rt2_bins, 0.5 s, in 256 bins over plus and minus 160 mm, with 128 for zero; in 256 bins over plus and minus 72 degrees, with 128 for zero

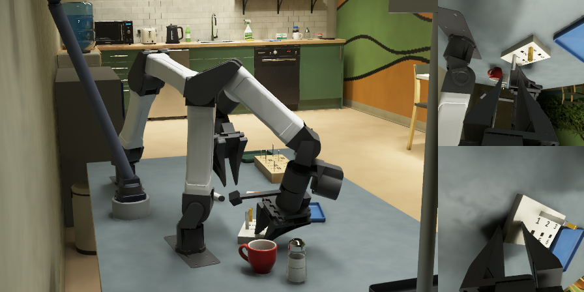R 216 -347 24, -5 43 -90, -5 90 43, 34. L 202 -202 118, -1 -68 -73, 100 -2 1, 28. Camera -363 -1510 526, 37 90 -22, 92 -38 -2

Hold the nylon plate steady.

0 132 131 128 129 129 156 144 128 128 128 128 128 128 161
